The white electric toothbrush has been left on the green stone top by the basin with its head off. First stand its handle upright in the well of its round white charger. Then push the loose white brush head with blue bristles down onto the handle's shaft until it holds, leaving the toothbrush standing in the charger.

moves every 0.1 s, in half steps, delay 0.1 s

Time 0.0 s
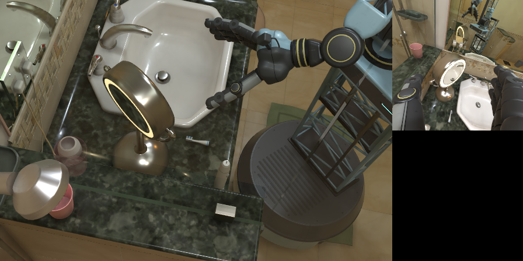C561 R530724413412546512504481598152t500408676i530590678m500590678r470590678e654614462

hold
Ri500503499r500503499
Ri500513494r500513494
Ri500520490r500520490
Ri500528483r500528483
Ri500522485r500522485
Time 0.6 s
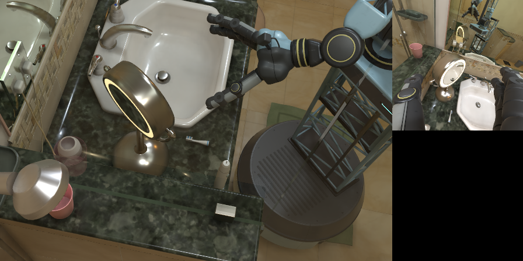C561 R530724413412546512504481598152t500408676i530611668m500590678r470611668e654614462

Ri500512491r500512491
Ri500506495r500506495
Ri500503497r500503497
hold
R499502498506494500500t500504500m500497500
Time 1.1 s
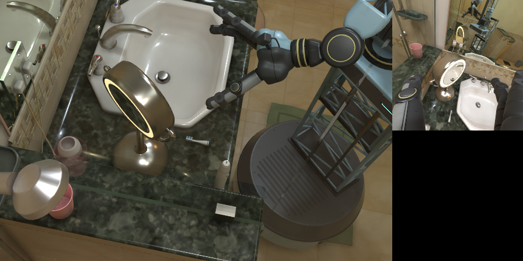C561 R530724413412546512504481598152t500407676i530622659m500590678r470622659e654614462

R497504495515486500500t500507500m500493500
R494510492525474498500t500510500m500490500
R492514490534464497500t500510499m500490499
R492518490543458495500t500510499m500490499
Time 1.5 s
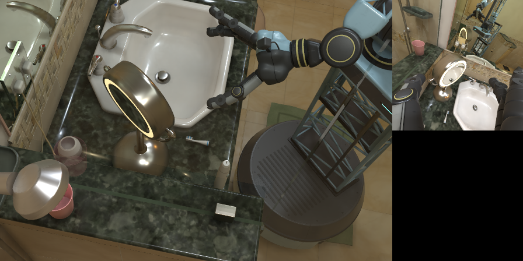C561 R529726412411546507492469595142t500416676i530621660m500581679r470621660e653614462

R494520490549454496500t500508500m500490500
R494522492550452499500t500507500m500490500
R495526497552452499500t500506500m500489500
R495526503553454502500t500507500m500489500
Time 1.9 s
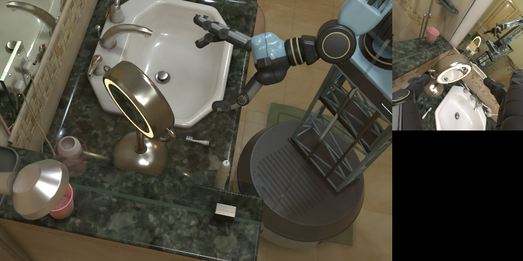C561 R527730409412548495464441572119t500426676i530621660m500568678r470621660e653615463

R495526505555454502500t500507500m500489500
R494526509555456504500t500508499m500489500
R490528514554456506500t500508500m500488500
R487528517554456508500t500509500m500489499
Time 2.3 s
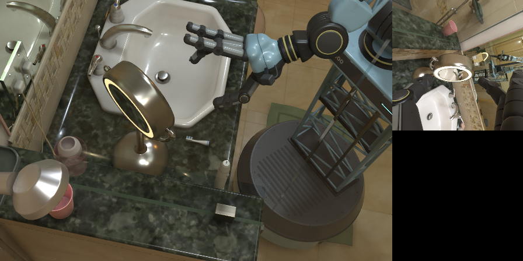C561 R526736411415550485448418524095t500435676i530621660m500553678r470621660e650615461

R485528519553456510500t500509500m500495500
R483526518553458512500t500509500m500496499
R483526518554456514500t500509500
R483528518554456514500t500509500
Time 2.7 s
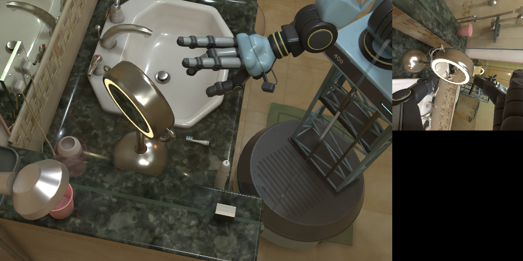C561 R523741414416551479452414482080t500443676i530621660m500547677r470621660e645615459

R483530518552456516500t500503500i500503497m500492499r500503497
R483530516549454517500t500515498i500500499m500474494r500500499
R486532513549452519500t500502500i500504497m500501500r500504497
R490534508547450519500t500503500m500503501
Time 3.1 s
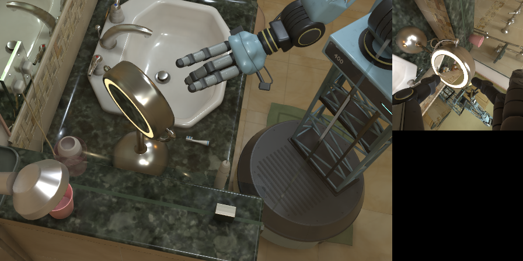C561 R520748418419550470478427436053t500455675i530619662m500531674r470619662e637616456

R494536507545450518500t500498499i500503497m500515502r500503497
R501540502543446518500i500504496r500504496
R508546502539444517500i500504496r500504496
R516552500537442516500i500503497r500503497
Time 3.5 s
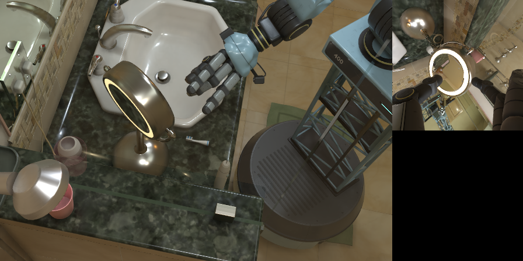C561 R520756418426552457515450415069t500453675i530620661m500545676r470620661e627619454

R523556500535440516500i500503497r500503497
R535562501531438514500
R545566503528438512500i500503497r500503497
R556572507527436509500i500503497r500503497
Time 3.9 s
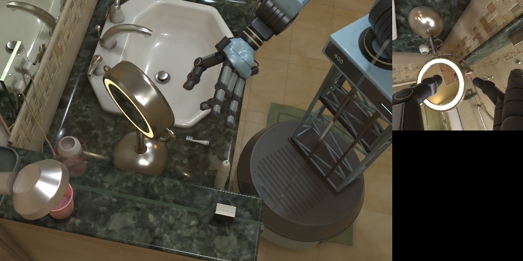C561 R525766418440556443550470418070t500453675i530618662m500546676r470618662e614623452

R562576508525434507500i500503497r500503497
R566580515524434504500i500504497r500503497
R563584519522436504500r500504496
R553586520522442504500r500505496
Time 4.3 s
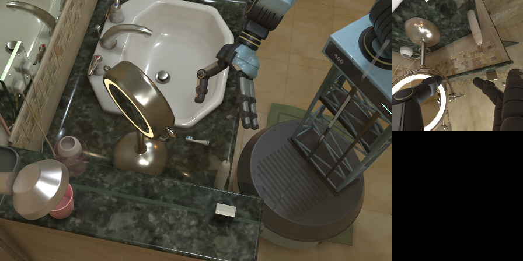C561 R538782420465565432582486445070t500453675i530617663m500546676r470616665e599630451

R536586520523450506500i500505496r500506495
R517574515520462509500i500505496
R504558509518474509500i500504496r500505496
R497536503513484507500r500505496
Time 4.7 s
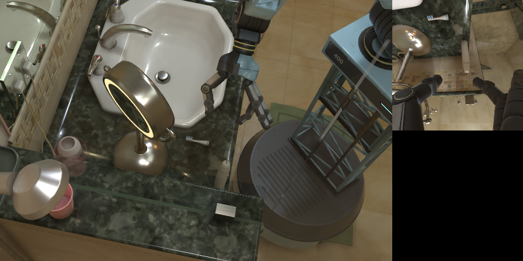C561 R545798424483573434596497472070t500453675i530623659m500546676r470618663e586638448

R498516501i500503497r500505496
Rr500503497
hold
Rr500502498
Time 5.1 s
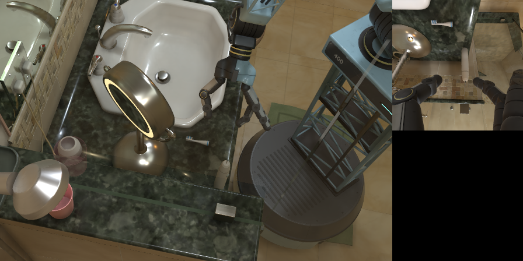C561 R545801424485575436597500477070t500453674i530622659m500546676r470623658e585639447

hold
hold
R504520486502500499500t500502497i500502498m500498497
R510542472t500505493m500495493
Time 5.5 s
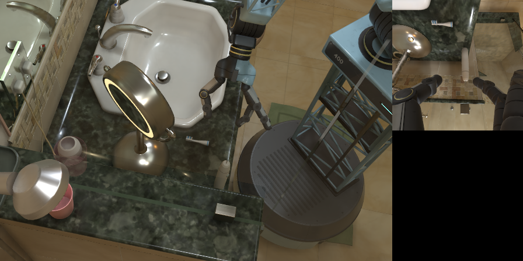C561 R545802424485576436597500477069t500453674i530622659m500545675r470625657e584640446

R514566454504500499500t500504493m500495493
R518576447506502500500t500504492m500495492
R521580445506502500500t500504493m500496493
R520578447506500500500
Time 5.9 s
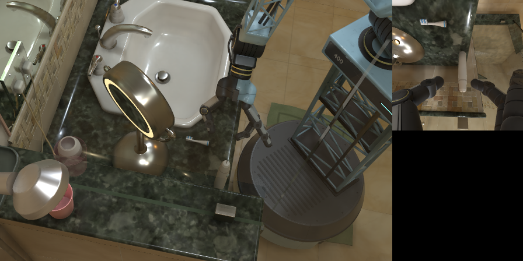C561 R548816414485578439597500477055t500459665i530621660m500537666r470625657e575650437

R516566457506500500500t500502497
R511548468504500499500t500500502m500497499r500499501
R507524483t500504503i500500499m500489497r500495505
R503508495t500499499i500503497m500501500r500501500
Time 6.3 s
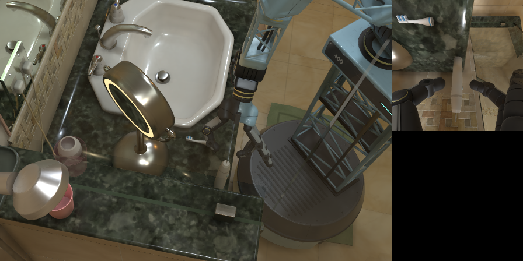C561 R550827407486580441597500477044t500463664i530619662m500531662r470622659e570658429

Ri500503497r500501499
Ri500503497m500506501
Rt500499499i500503497r500501499
Ri500503497r500503497
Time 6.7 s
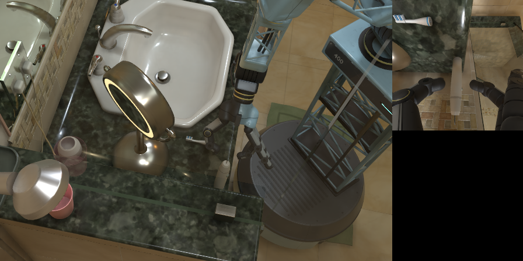C561 R550827407486580441597500477052t500461661i530617663m500536663r470622659e570658429

Ri500507494
R499506489t500502498r500502498
R495516472t500504498i500506495m500494499r500501499
R493524457t500501498i500504496m500499498r500502498
R491524448t500501500i500502498m500497499
